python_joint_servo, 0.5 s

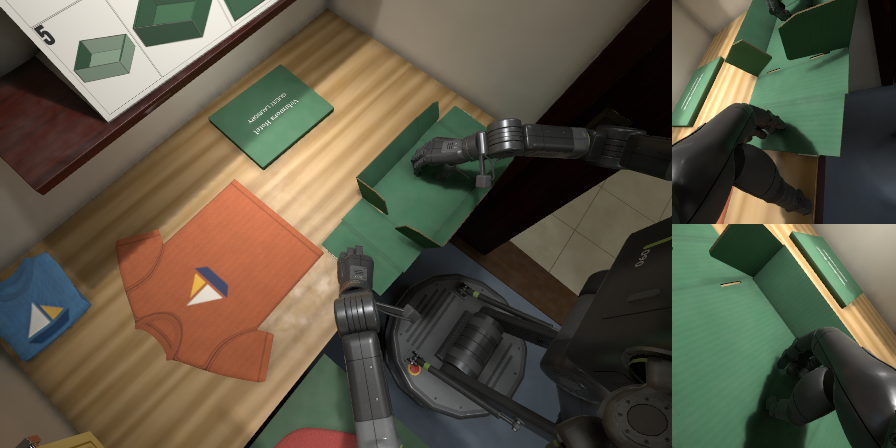R joints 25 35 -42 111 27 -70 26, 441 -132 18, 0 0 -100, 93 38 0, 37, tips 14 21 125, 21 73 125, 3 73 125, -12 73 122, -28 75 110. L joints 35 58 -55 107 72 -48 -21, 407 208 17, 1 0 -100, -54 84 -1, 94, tips 15 7 124, 21 -101 126, 4 -102 125, -13 -102 122, -27 -100 105. Torso joints 323. Base. Camera 368 413 857, 19 -31 -93, -76 -64 6
right.servo_j([0.442, 0.603, -0.736, 1.940, 0.470, -1.220, 0.462])
right.gripper.move(0.037)
right.move_thumb(0.014, 0.021, 0.125)
right.move_index(0.021, 0.073, 0.125)
right.move_middle(0.003, 0.073, 0.125)
right.move_ring(-0.012, 0.073, 0.122)
right.move_little(-0.028, 0.075, 0.110)
left.servo_j([0.615, 1.009, -0.960, 1.871, 1.261, -0.835, -0.365])
left.gripper.move(0.094)
left.move_thumb(0.015, 0.007, 0.124)
left.move_index(0.021, -0.101, 0.126)
left.move_middle(0.004, -0.102, 0.125)
left.move_ring(-0.013, -0.102, 0.122)
left.move_little(-0.027, -0.100, 0.105)
torso.move(0.323)
base.move(0.000, 0.000, 0.000)

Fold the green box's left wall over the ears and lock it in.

right.servo_j([0.424, 0.600, -0.743, 1.917, 0.451, -1.187, 0.460])
right.gripper.move(0.035)
right.move_thumb(0.015, 0.022, 0.125)
right.move_index(0.021, 0.072, 0.125)
right.move_middle(0.004, 0.073, 0.125)
right.move_ring(-0.012, 0.074, 0.122)
right.move_little(-0.027, 0.076, 0.109)
left.servo_j([0.660, 1.007, -0.954, 1.902, 1.260, -0.916, -0.314])
left.gripper.move(0.093)
left.move_thumb(0.015, 0.007, 0.125)
left.move_index(0.021, -0.100, 0.126)
left.move_middle(0.004, -0.099, 0.127)
left.move_little(-0.028, -0.102, 0.104)
torso.move(0.322)
